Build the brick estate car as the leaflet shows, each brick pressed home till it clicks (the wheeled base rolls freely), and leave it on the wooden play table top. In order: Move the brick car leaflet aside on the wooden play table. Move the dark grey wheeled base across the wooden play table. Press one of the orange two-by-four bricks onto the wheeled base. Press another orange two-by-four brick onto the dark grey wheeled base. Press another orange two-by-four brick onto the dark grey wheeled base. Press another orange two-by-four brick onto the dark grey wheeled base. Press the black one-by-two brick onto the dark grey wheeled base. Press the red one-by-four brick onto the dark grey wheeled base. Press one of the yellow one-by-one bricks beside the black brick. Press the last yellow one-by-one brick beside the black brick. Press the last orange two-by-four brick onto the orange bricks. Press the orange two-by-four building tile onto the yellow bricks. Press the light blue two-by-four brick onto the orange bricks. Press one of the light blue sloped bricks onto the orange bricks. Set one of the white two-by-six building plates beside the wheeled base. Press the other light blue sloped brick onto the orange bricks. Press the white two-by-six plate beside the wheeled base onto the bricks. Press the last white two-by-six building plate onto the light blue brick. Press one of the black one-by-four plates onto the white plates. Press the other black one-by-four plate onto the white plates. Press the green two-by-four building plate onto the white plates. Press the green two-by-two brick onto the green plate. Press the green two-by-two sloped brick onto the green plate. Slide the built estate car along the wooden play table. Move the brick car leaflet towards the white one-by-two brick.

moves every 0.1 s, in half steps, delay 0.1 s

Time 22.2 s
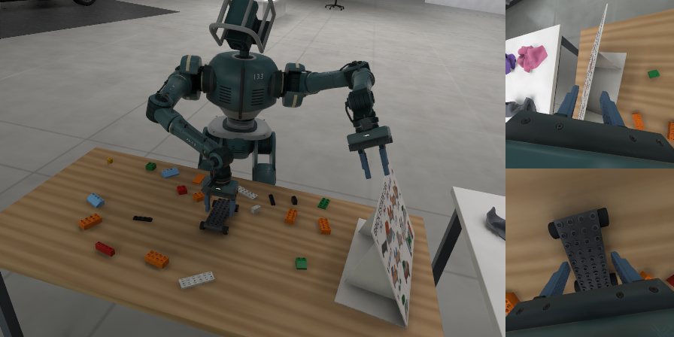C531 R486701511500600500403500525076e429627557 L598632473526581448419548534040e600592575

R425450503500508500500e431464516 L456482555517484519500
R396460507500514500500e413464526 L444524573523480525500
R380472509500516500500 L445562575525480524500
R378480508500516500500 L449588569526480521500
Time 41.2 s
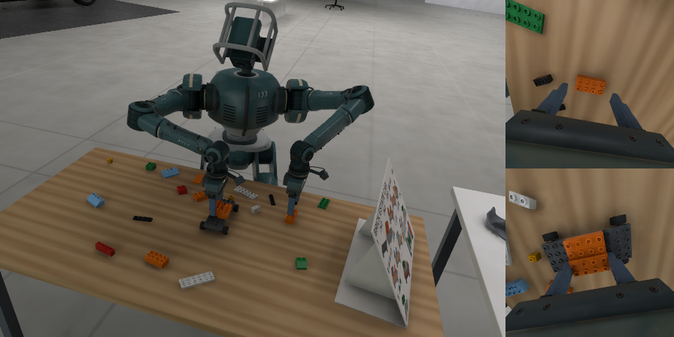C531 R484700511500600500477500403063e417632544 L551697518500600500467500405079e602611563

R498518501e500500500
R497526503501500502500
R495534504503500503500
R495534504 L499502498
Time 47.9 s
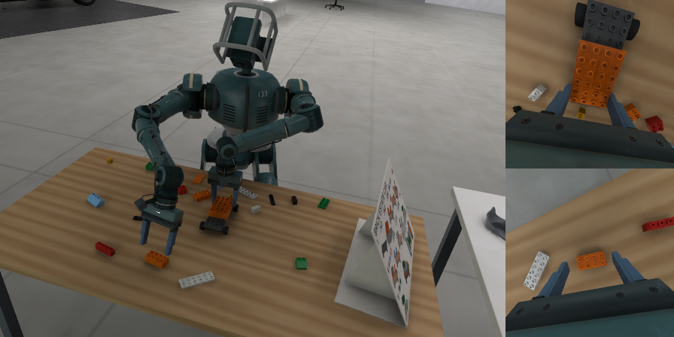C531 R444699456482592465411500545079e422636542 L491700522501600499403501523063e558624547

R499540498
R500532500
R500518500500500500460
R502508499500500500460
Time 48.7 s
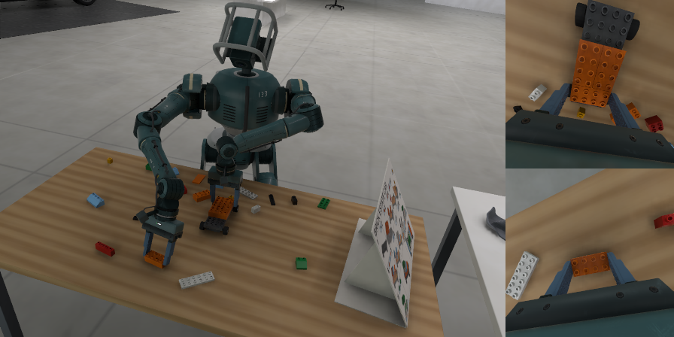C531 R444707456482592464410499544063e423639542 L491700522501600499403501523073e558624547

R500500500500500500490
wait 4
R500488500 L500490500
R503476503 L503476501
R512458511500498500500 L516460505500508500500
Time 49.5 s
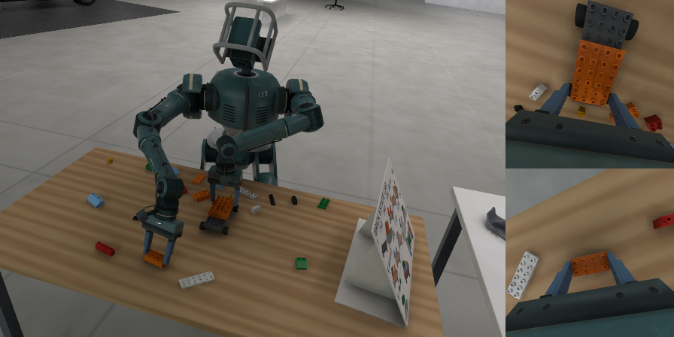C531 R444704456482592464410499544063e422638542 L491698522501600499403501523073e558623547

R523448524500496500500e482460508 L533450510500518500474e537460509
R545442546500492500500e475450513 L563448519500532500500e570460513
R563448568502490499500 L587454528500544500500e592468518
R575460578502488499500 L606470532502552499500
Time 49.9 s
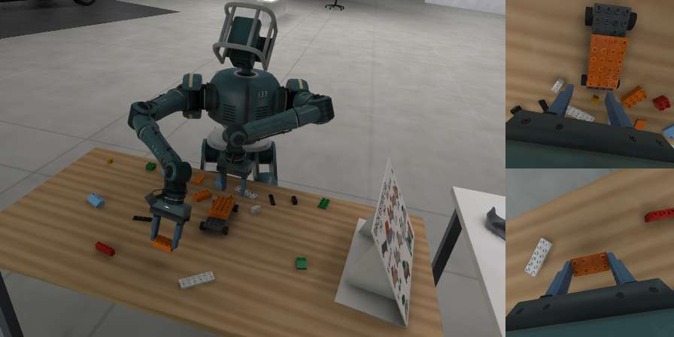C531 R453693465484592463408500539063e417629545 L503687526500600499410501544050e572615550

R580470583502488499500 L611486535502556499500
R581476585502488499500 L613498534502558499500
R583478584502488499500 L613502534500558500500
R584482586500486500500e513474500 L613506536500558500500
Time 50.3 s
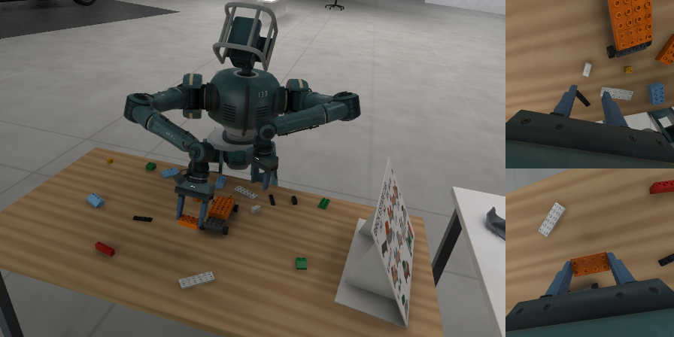C531 R470688483488592463405500531063e415624546 L527685533500600499436500577047e596615558

R580488583500486500500 L613510536502558499500e599510564
R565506567503490501500 L611516535501556497500
R544522544502494499500 L603522531499554498500
R522530522 L582534525502542499500
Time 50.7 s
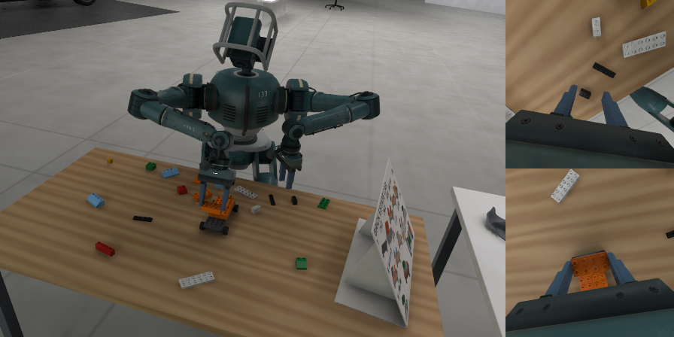C531 R484688497491592462403500524063e420622545 L550689540500600499472501596047e617619572

R506526506500498500500 L554540518502528499500
R500516500 L526536508500514500500
R500508500 L507528502500506500500
L500516500
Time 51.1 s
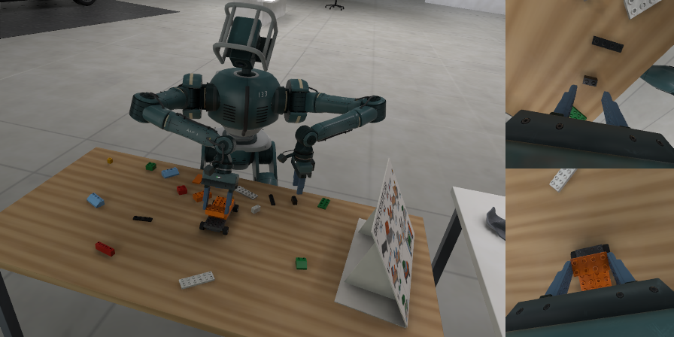C531 R484692498491592462403500523063e420624544 L557696543500600500485500599047e622624578

L500508500
hold
hold
hold
R499506498
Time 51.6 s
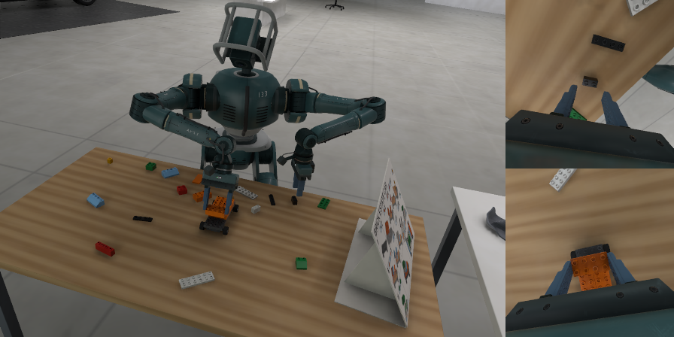C531 R484692498491592462403500523063e420624544 L558697543500600500486500599047e622625577

R501514496
R501518496
R499518498
R500518500
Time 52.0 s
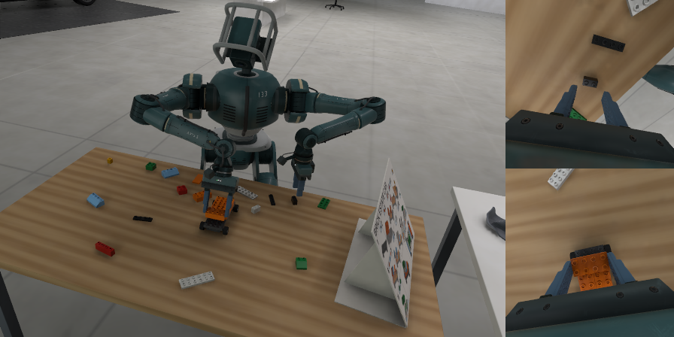C531 R485695497491592462403500523063e421625544 L558697543500600500486500599047e622625577

R501518502
R501514502
R498512501
R498514501
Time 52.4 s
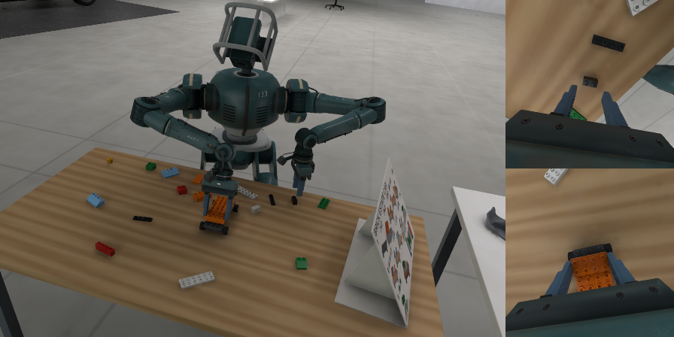C531 R485698498491592462403500522063e421627543 L557697543500600500486500599047e622625577

R499520503
R498530507504500501500
R497538509507502502500 L499502498
R496534508507502502500
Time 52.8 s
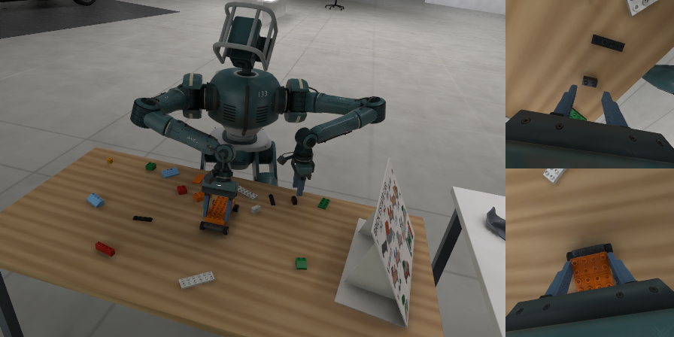C531 R485699498491592461403500522063e421628543 L557697543500600500486500599047e622625577

hold
R495532504
R495532504506500500500
hold
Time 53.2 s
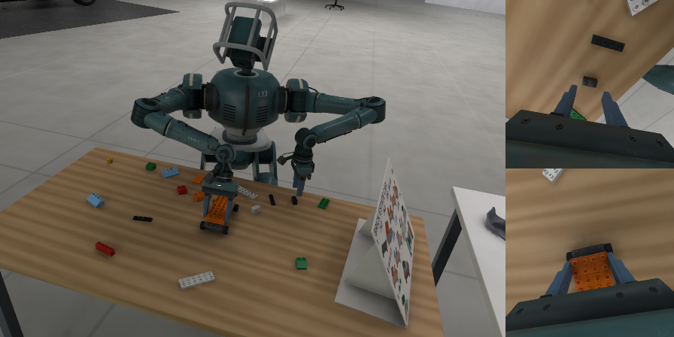C531 R485700498491592461403500523063e421628543 L557697543500600500486500599047e622625577

hold
R499516503504500501500 L499516498
R500504500500500500510e502494499 L497534497
R499500498e502494499 L497546497
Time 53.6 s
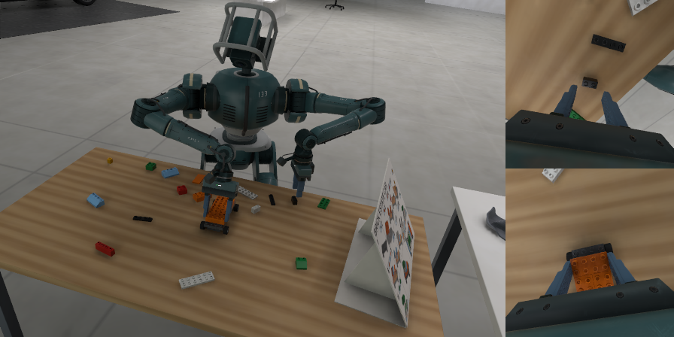C531 R485700498491592461403500523068e421628543 L557700543500600500486500599047e622626576

Re502496499 L499544498
L501534502
L500518500500500500460
L500508500500500500460
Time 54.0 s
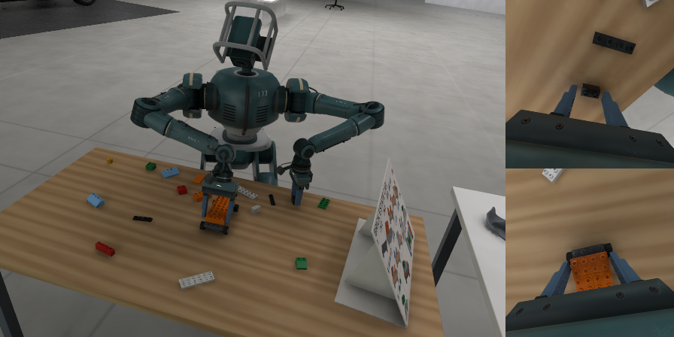C531 R485700498491592461403500523073e421627543 L557707543500600500486500599045e621629575

L500504500500500500460
L500502500500500500464
L500500500
hold
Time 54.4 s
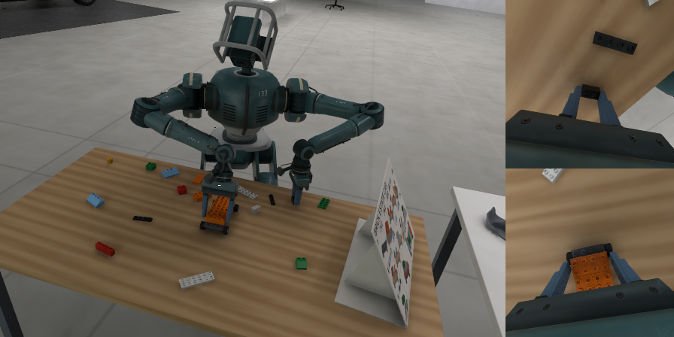C531 R485700498491592461403500523073e421627543 L557708543500600500486500599031e621629574

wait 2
R500488500
R500476500501502497500
R501468502507510489500
R501470502512518479460 L500498500
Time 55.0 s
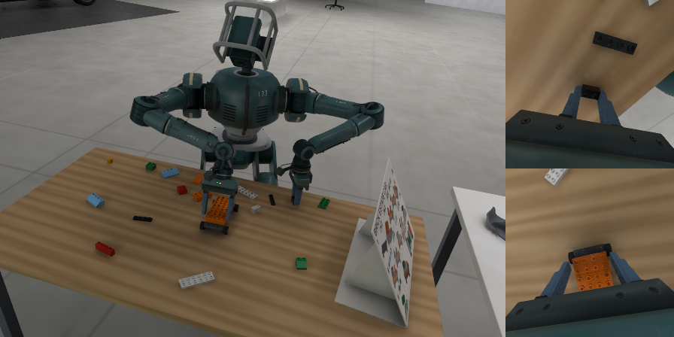C531 R485696498493593463403502526073e420626544 L557708543500600500486500599031e621629574

R500476500520528470460 L500488500
R500484500527536466460 L496474499500498500500
R500492500530538465460 L480458496500488500500
R500496500532540464460 L458448493500478500500
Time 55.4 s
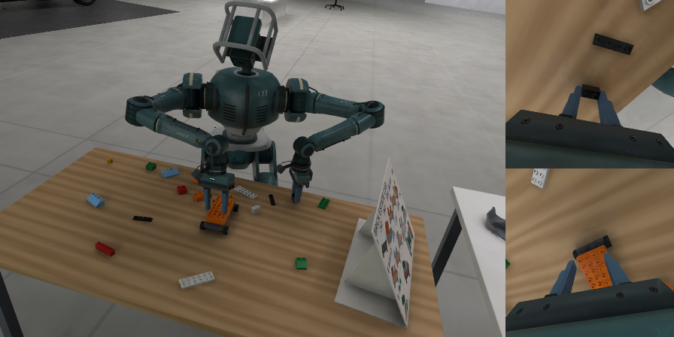C531 R485692498508598480415517550043e415629546 L555703542500600500482500598031e620627574

R498498501533540466460e482518508 L425446485499460498500e446464451
R501496502536540469466 L398452477500446500500e418464432
R500496500539540472500 L380460475500436500500e397466427
R500496500542538473500 L375468474500432500500
